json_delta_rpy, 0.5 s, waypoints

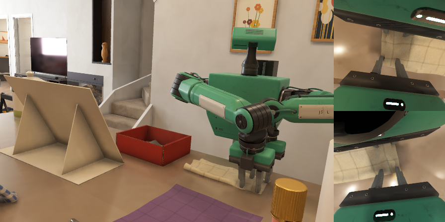R 585 218 935, -21 0 -98, 1 100 0, 35. L 502 221 934, 5 -1 -100, -2 -100 1, 35. Base. Camera 1329 427 1286, -81 -55 -20, -57 82 6

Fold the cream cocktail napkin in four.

{"right": {"position": {"x": -1.1, "y": -4.9, "z": -4.1}, "rotation": {"roll": 0.0, "pitch": -0.1, "yaw": 0.0}, "grip": 0.22}, "left": {"position": {"x": 0.6, "y": -2.5, "z": -4.1}, "rotation": {"roll": 0.2, "pitch": -0.2, "yaw": 0.0}, "grip": 0.21}, "base": {"forward": 0.0, "left": -0.1, "turn_left": 0.0}}
